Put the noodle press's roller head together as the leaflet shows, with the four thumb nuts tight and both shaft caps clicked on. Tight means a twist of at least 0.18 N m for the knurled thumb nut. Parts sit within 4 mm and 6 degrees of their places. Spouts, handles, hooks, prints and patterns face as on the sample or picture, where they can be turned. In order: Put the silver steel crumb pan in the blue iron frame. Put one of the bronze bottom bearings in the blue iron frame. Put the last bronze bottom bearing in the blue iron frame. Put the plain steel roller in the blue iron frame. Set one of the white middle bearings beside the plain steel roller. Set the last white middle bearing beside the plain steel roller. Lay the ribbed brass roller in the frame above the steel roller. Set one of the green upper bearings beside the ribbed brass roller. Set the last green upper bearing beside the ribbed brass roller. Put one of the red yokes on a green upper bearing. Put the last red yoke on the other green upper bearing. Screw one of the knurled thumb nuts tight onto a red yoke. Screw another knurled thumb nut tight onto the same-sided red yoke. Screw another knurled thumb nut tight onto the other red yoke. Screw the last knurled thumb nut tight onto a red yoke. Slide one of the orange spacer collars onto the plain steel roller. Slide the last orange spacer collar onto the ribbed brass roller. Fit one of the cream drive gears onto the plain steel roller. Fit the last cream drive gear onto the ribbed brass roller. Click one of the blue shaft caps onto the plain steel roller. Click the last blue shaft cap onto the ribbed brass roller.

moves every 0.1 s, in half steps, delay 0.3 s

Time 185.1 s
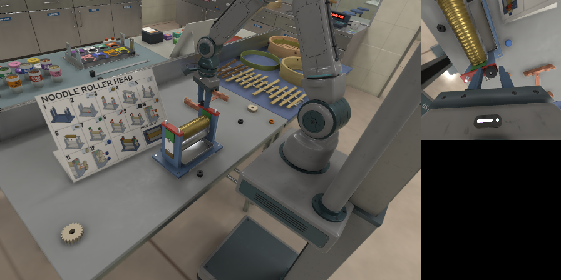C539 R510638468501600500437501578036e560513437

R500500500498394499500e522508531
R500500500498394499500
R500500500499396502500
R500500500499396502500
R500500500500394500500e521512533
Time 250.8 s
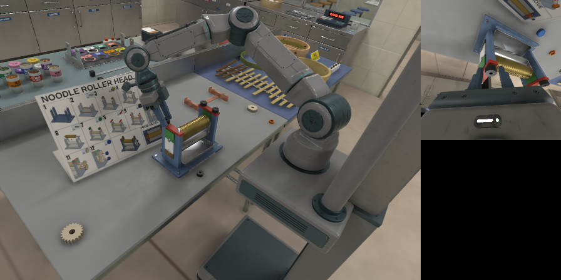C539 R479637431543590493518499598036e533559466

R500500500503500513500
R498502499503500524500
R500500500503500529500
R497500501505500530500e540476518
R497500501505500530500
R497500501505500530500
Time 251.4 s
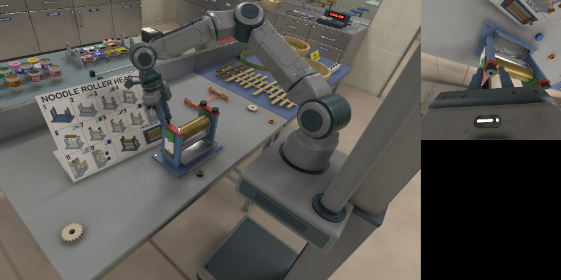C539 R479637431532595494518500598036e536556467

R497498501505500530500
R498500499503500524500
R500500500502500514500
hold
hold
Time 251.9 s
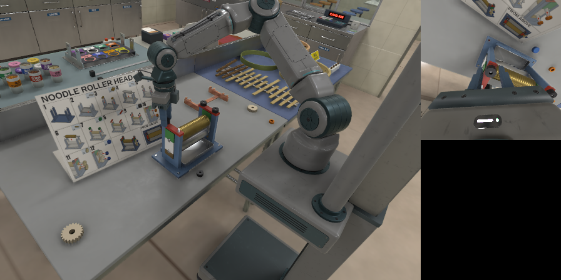C539 R478637431503600500518499598036e548548471

R498500499500500500484
R500500500
hold
hold
R500500500500500500492
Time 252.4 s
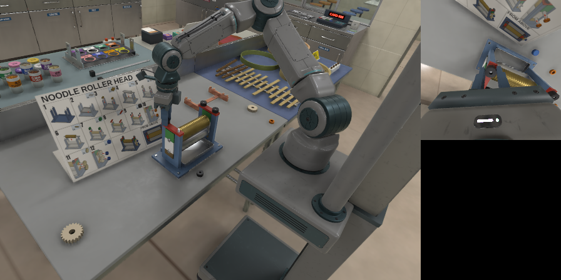C539 R478637431501600500518500598025e549547471

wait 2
R500500500500544500500
R500500500500590500500
R500500500500606500500e497468474
R499500502500606500500
R499500502500606500500
R499500502503606499500
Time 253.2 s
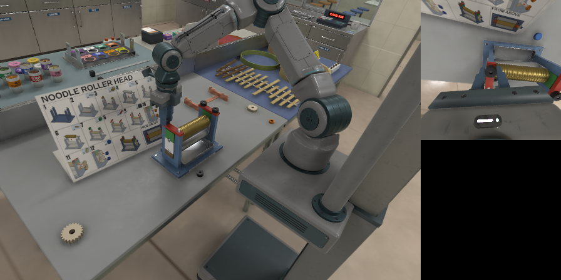C539 R478637431501600500558499582025e549543468

R500500500503606499500e496470464
R500500500500606500500
R500500500500604500500
R500500500503604499500
R499500502501606498500
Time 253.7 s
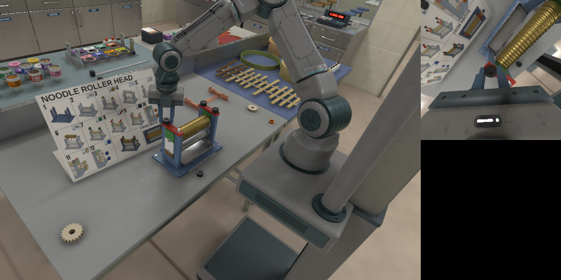C539 R478637431501600500600499495025e548534460

R499500502500606500500e495478466
R499500502502606501500
R500500500502606501500
R500500500502606501500
R500500500500606500500
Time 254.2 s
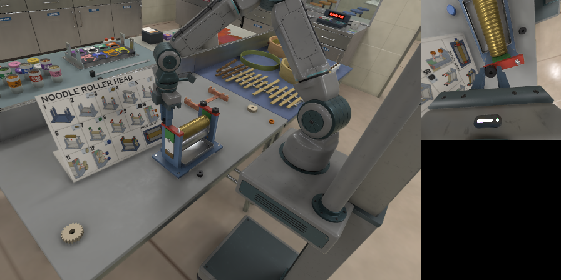C539 R478637431501600500541499409025e546526447

R499500502500606500500e494488468
R499500502501606498500
R499500502500606500500
R500500500502606501500
R500500500503604499500
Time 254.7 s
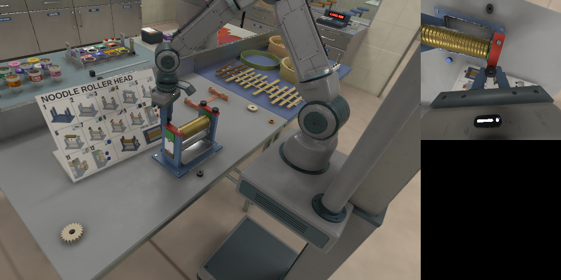C539 R478637431501600500453500412025e545522439

R500500500500604500500e493492470
R500500500500606500500
R499500502501606498500
R499500502501606498500
R499500502502606501500
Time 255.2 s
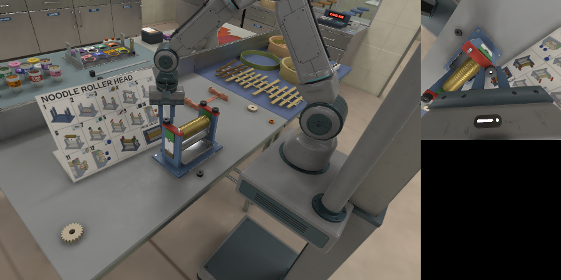C539 R478637431501600500400501491025e543519429

R499500502502606501500e496498473
R500500500500606500500
R500500500500606500500
R499500502500598500511
R499500502501560498500
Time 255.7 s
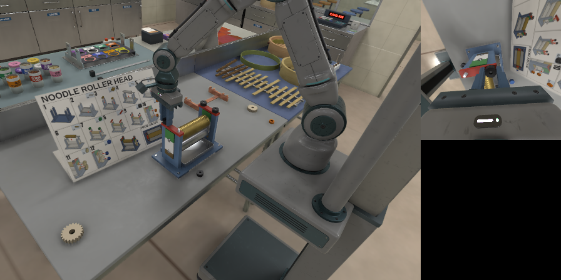C539 R478637431501600500448501585025e541518419

R500500500501520498500
hold
R503500499500492500500
R500500500500454500500
R500500500500412500500
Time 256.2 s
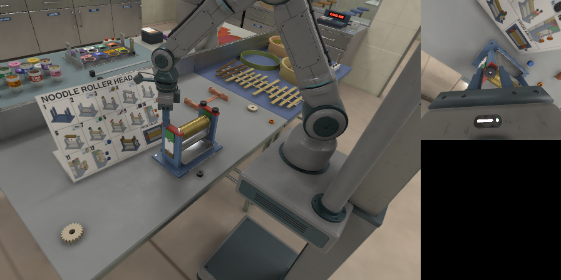C539 R478637432502600500493500600036e539518415

R502500501500394500500
R502500501499392502500e510502539
R500500500498392499500
R499500502498392499500
R498500499500390500500
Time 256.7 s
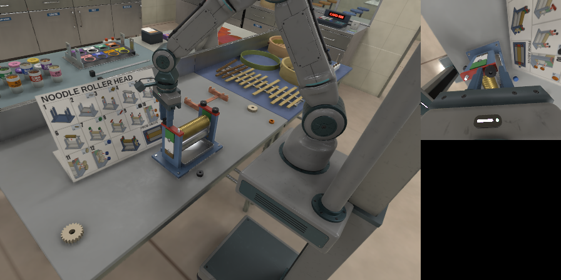C539 R478637432501600501434500575036e540518418

R500500500500390500500
R502500501498392499500e507508539
R500500500498392499500
R500500500500392500500
R500500500500392500500
